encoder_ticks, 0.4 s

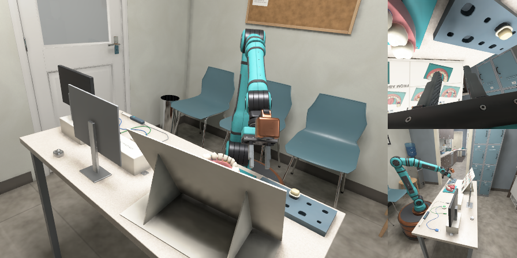R joints -23 -17 127 9 25 -13, 570 229 114, 63 33 -70, -48 88 -1, 40. Base. Camera 1334 379 569, -80 -42 -42, -49 87 7
1790,1855,3498,2152,2329,1904,40,0,0,2048

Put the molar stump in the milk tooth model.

1800,1881,3484,2513,2409,1405,38,0,0,2048
